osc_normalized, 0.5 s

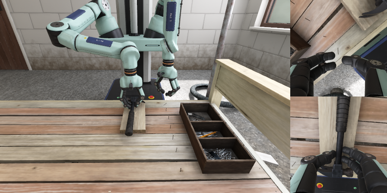R 511 11 406, -1 2 -100, 1 -100 -2, 13, tips 0 -18 176, 15 18 177, -15 18 177. L 422 205 425, 0 0 -100, -63 -78 0, 15, tips 0 20 159, 15 -18 160, -15 -18 160. Camera 1191 71 823, -88 1 -48, 1 100 0

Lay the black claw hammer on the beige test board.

[0.003, 0.000, -0.063, 0.000, 0.000, 0.000, 1.00, 0.000, 0.000, 0.000, 0.000, 0.000, 0.000, 0.000, 0.000, 0.000, -0.001, -0.002, -0.140, 0.000, 0.005, -0.002, 0.80, 0.000, 0.000, 0.000, 0.000, 0.000, 0.000, 0.000, 0.000, 0.000]
